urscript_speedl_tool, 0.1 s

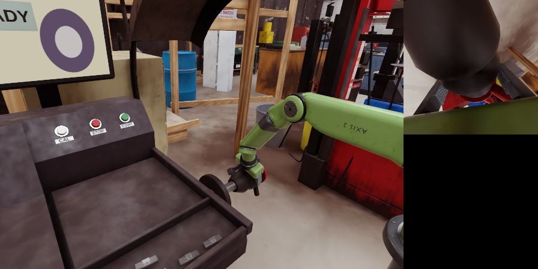R 223 568 806, 22 85 48, -61 -26 75, 83. Camera 1243, 1 42 91, 100 -2 0

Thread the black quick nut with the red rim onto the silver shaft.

speedl(in_tool([0.079, 0.007, -0.038, 0.00, 0.00, 0.00]), a=5)
rq_move(94)
